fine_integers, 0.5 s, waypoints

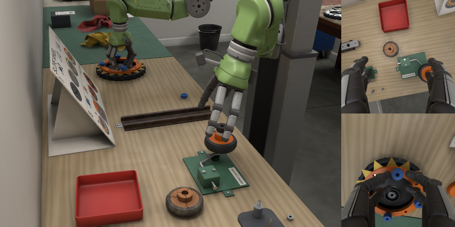R 476 -251 876, 0 -1 -100, 97 23 0, 31, tips 18 -23 147, 18 24 146, -18 23 147, -18 -23 146. L 399 527 1030, 32 -1 -95, -26 -96 -8, 126, tips 18 74 147, 18 -74 147, -18 -74 147, -18 74 147. Base. Camera 706 1192 1438, -26 -84 -48, -96 29 1
47621,-25104,87643,19414,24655,-93,3093,1835,-2319,14677,1842,2374,14647,-1842,2331,14675,-1842,-2308,14641,39897,52739,103003,-30350,4170,-5035,12610,1842,7400,14657,1842,-7409,14653,-1842,-7409,14653,-1842,7408,14653,0,0,0

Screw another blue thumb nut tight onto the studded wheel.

48883,-23895,87623,5022,31031,10,3091,1836,-2414,14725,1842,2359,14652,-1842,2366,14684,-1842,-2342,14650,39871,52734,103015,-30345,4169,-5044,12610,1842,7402,14656,1842,-7410,14652,-1842,-7409,14653,-1842,7410,14652,-16,-16,0
